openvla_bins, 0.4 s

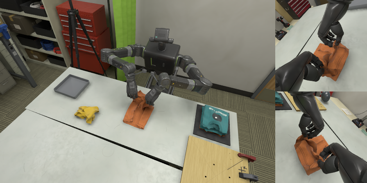R -16 28 1193, 8 50 86, 10 86 -51, 0, tips 17 44 121, 21 61 125, 4 58 125, -13 53 122, -28 55 109. L 94 66 1161, 8 50 86, 81 -54 24, 0, tips 16 -46 121, 20 -59 126, 5 -54 124, -12 -51 121, -28 -53 109. Base. Camera 1026, 2 -68 -73

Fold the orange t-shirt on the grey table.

129 126 128 127 128 128 0 128 128 128 128 128 128 128 128 128 128 128 128 128 128 128 129 126 128 127 128 128 0 128 128 128 128 128 128 128 128 128 128 128 128 128 128 128 126 128 128
